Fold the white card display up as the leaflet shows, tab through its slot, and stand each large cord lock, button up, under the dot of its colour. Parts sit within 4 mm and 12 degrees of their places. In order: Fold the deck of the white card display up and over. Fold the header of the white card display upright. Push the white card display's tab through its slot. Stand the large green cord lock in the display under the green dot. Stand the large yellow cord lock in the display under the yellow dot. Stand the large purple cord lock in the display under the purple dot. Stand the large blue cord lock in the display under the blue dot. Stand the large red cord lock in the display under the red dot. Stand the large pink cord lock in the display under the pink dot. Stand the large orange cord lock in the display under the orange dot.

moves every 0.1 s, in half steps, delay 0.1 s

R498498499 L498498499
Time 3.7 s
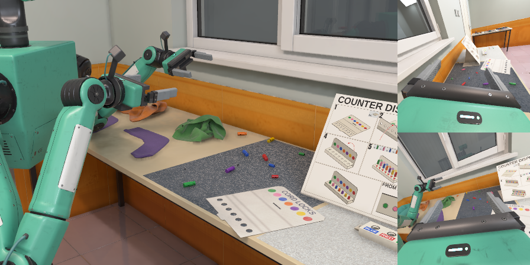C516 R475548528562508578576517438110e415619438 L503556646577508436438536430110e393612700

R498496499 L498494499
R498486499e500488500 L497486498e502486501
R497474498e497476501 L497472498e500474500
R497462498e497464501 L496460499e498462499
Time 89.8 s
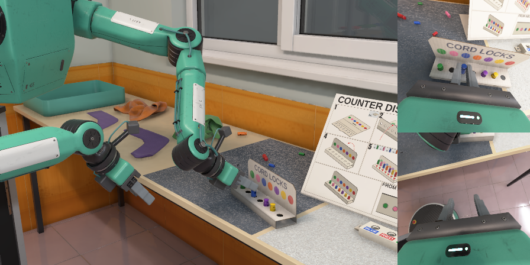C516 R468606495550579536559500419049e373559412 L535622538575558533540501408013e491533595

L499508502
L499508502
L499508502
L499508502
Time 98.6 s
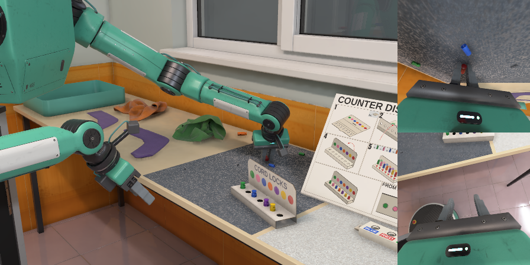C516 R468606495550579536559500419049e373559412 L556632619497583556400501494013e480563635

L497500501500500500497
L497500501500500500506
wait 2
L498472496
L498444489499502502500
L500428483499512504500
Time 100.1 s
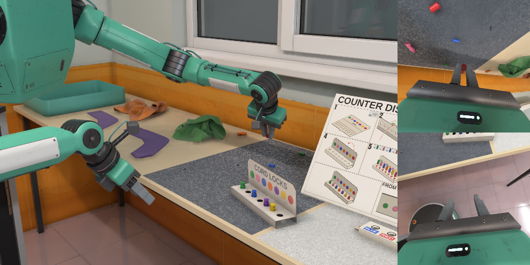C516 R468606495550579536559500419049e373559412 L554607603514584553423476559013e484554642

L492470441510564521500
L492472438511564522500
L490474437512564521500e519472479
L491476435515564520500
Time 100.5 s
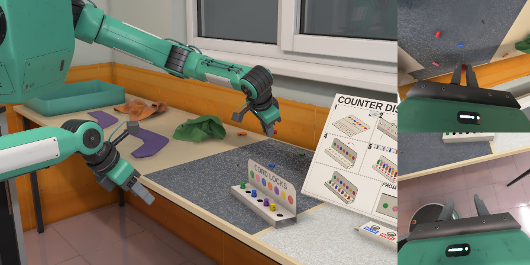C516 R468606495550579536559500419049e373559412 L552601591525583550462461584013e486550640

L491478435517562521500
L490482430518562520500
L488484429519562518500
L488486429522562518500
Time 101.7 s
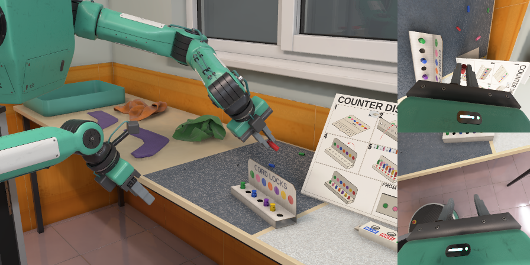C516 R468606495550579536559500419049e373559412 L546595546555575537573435521013e494535616

L488506433536558511500e499478446
L490508437538556509500e498478440
L490510437540556508500
L490514440540554508500
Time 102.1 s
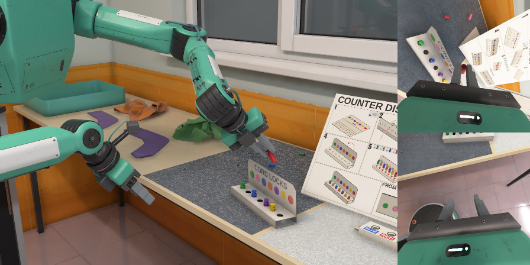C516 R468606495550579536559500419049e373559412 L544597532564570532576442472013e493531604

L489516442541554507500
L490520447544552506500
L492524448545550505500
L492530451545550505500
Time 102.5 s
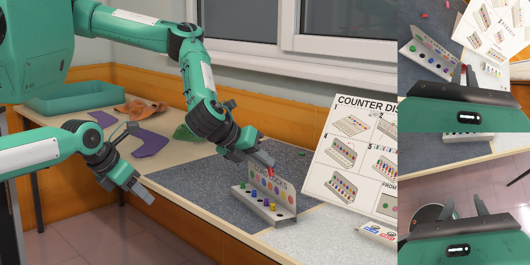C516 R468606495550579536559500419049e373559412 L542601520572564526560461430013e491529593

L492536455547550503500
L495538462547546503500
L498540467542542502500
L511540481529530500500
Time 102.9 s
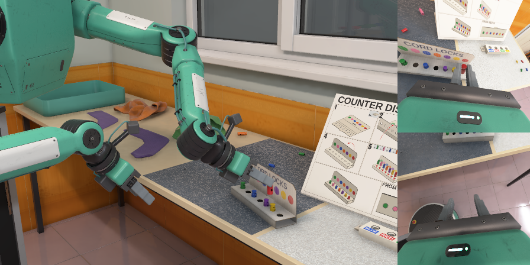C516 R468606495550579536559500419049e373559412 L541609511579558520531490406013e487531582

L522540496514516500500e483542483
L528538505504506501500e483544493
L528532509
L517518507
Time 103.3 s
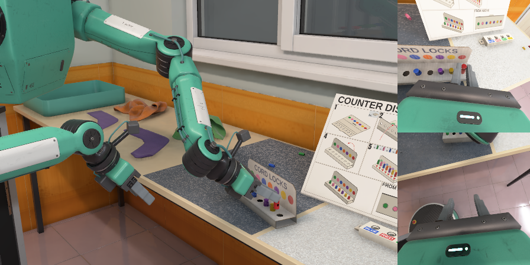C516 R468606495550579536559500419049e373559412 L546618509581556517520500402013e483537578

hold
hold
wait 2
L498500503
L498504503501500503500
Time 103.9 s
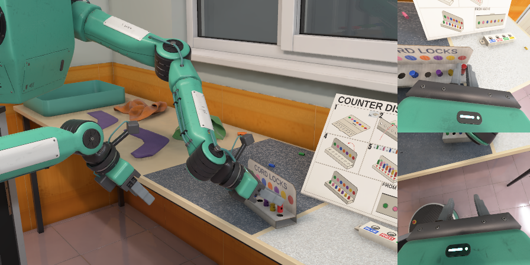C516 R468606495550579536559500419049e373559412 L548620510581556517520500402013e482539578

L498510503
L499510502
L499508502
L499508502500500500500
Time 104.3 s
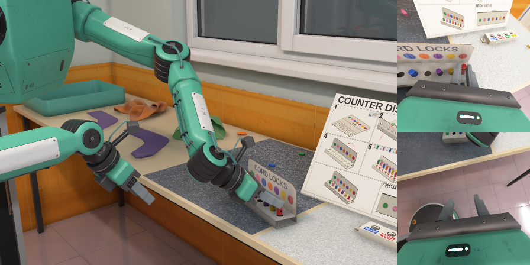C516 R468606495550579536559500419049e373559412 L548622510580557517520500402013e482541577

L498508503
L498508503
L499508502
L497510501
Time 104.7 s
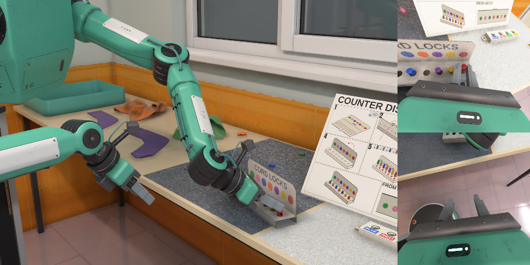C516 R468606495550579536559500419049e373559412 L548624510580557517520500402013e481542577

L499510502
L498510503
L499506504500500500510
L498502503500500500508
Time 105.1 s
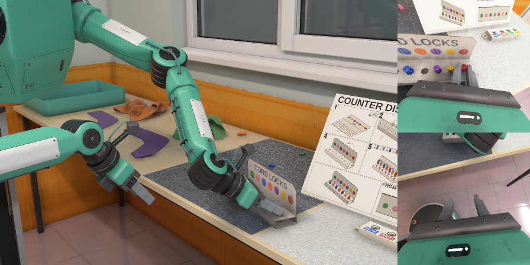C516 R468606495550579536559500419049e373559412 L548626510580557517520500402013e479544576

hold
hold
hold
hold
L482482497
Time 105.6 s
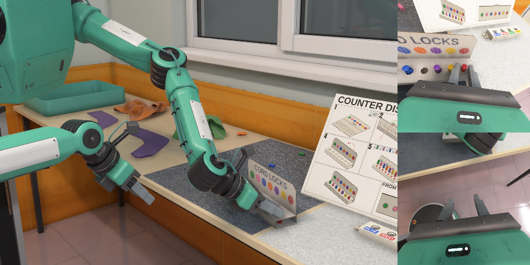C516 R468606495550579536559500419049e373559412 L548627510580557517520501402021e479545576

L466464496
L459454493
L462452498496498499500
L478448511481490499500e526462533
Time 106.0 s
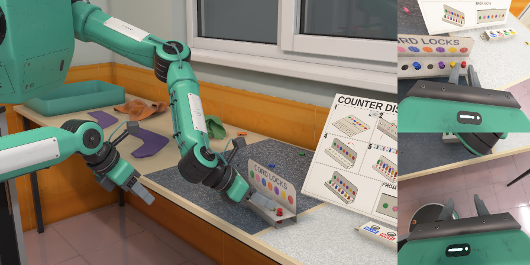C516 R468606495550579536559500419049e373559412 L541620508580558517520500402021e482541578

L498440530466482501500
L516434547451474500500
L528432561443470502500
L536440571439466504500
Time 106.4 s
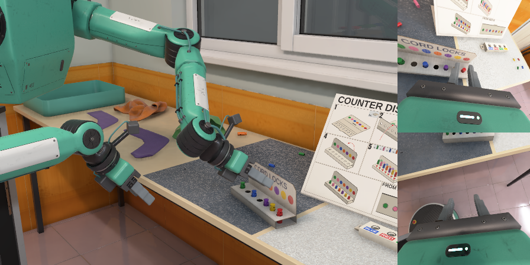C516 R468606495550579537559500419049e373559412 L542608515578562512534475409021e489533589

L540448576439466504508
L541460582441466505500
L545466587442464506522e505502613
L549474595441462508500e497508610
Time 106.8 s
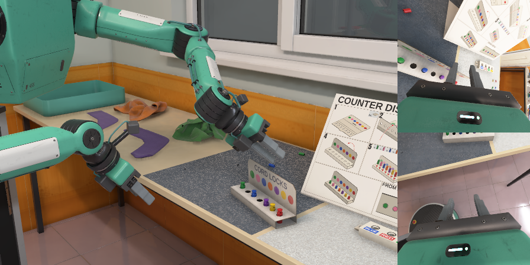C516 R468606495550579537559500419049e373559412 L550598531573568503555443439039e495531613

L549480595443462509513e490514602
L551488598444460510500e482520600
L549494597445460513500e478520592
L549500597447460514500e475522582
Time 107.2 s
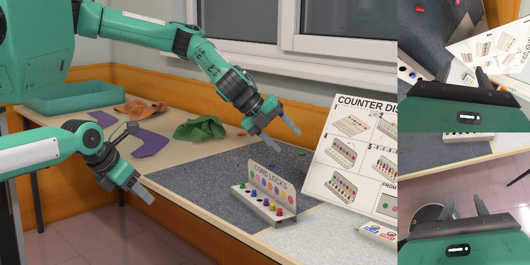C516 R468606495550579536559500419049e373559412 L561595550568573495572432484062e493533636

L548506599448460515500e473522574
L546514595448458515500e472524561
L546520592449458518503
L545530587449456521500
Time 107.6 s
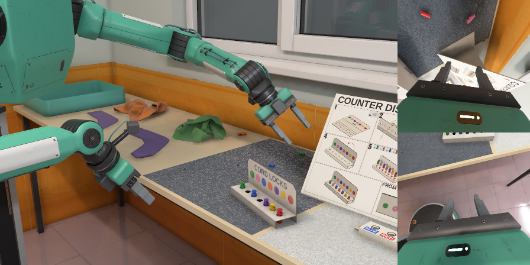C516 R468606495550579536559500419049e373559412 L572597569562577486577444531062e488538652

L541536582451456522500
L535546573452456523500
L533554569454456521500
L529562557458458522500
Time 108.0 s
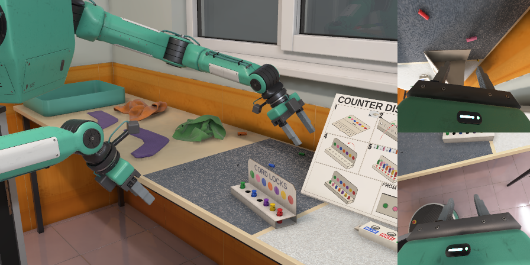C516 R468606495550579536559500419049e373559412 L581605586554581477568474569065e483543659

L524564546464464521500
L518560527475476515500e502524472
L514556512488486506500
L511550498
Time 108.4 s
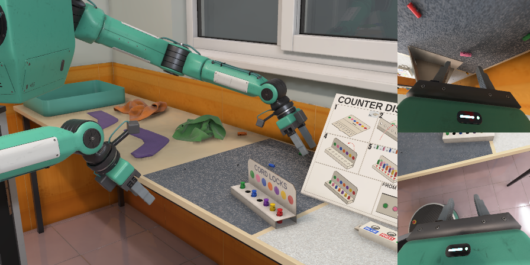C516 R468606495550579536559500419049e373559412 L586619594549582471551499586065e481550656

L508546496
L503526495
L498508499500500500500
hold
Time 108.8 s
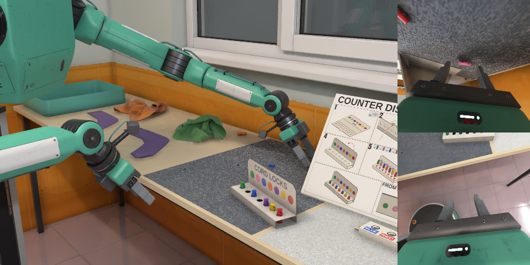C516 R468606495550579536559500419049e373559412 L588627593550582471550500586065e481554650

hold
hold
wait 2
L498496499
hold
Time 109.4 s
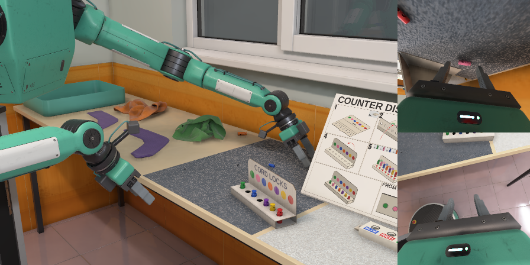C516 R468606495550579536559500419049e373559412 L587627593550582471550500587065e481554650

hold
hold
L498500499500500500496
L501504498
L504506498500498500496
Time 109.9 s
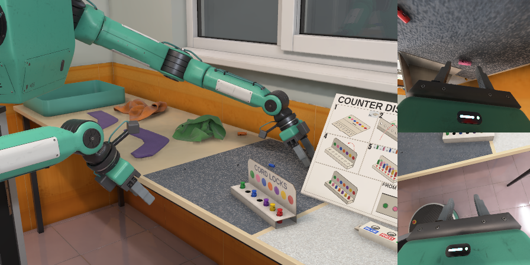C516 R468606495550579536559500419049e373559412 L588627592550582471550500586061e482554650

L504508498
L503506495498498499496
L505506496
L504508498
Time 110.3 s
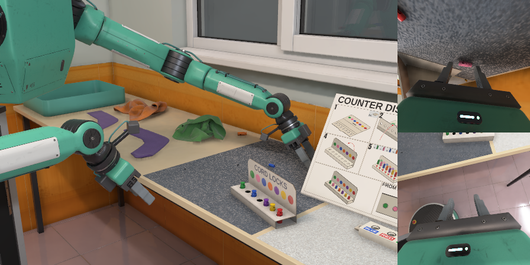C516 R468606495550579536559500419049e373559412 L589629592550582471549500587054e482554647

L504508498
L504508498500498500500
L505504496
L506504499
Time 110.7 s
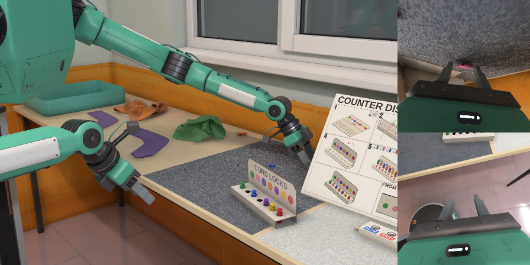C516 R468606495550579536559500419049e373559412 L590631591550582472548500588054e483555644

L505502496
L505502496
L507502497
L506502499
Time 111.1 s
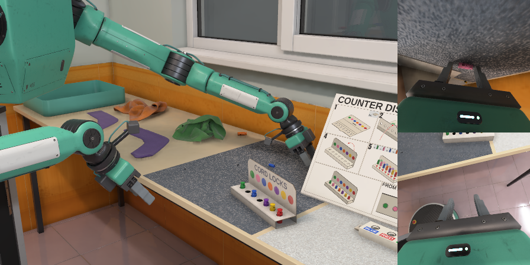C516 R468606495550579536559500419049e373559412 L592632590550582472548500588054e483555640

L504502498
L504502498
L506502499
L507502497
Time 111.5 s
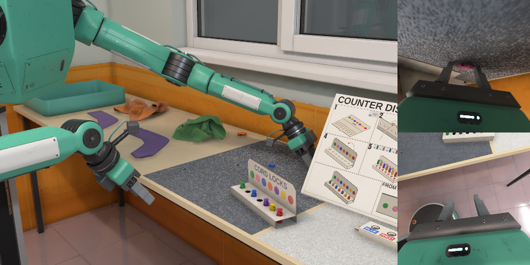C516 R468606495550579536559500419049e373559412 L594633590550582472548501588054e484555637

L496498502
L493498503
hold
hold
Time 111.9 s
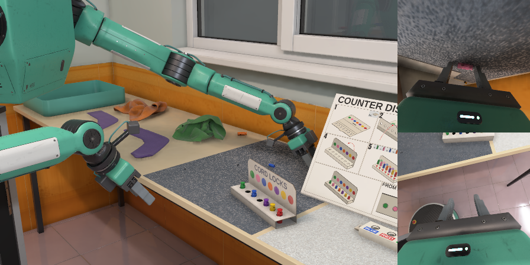C516 R468606495550579536559500419049e373559412 L594633590550582472548501588054e484555636

hold
hold
L497496501500500500478
hold
hold
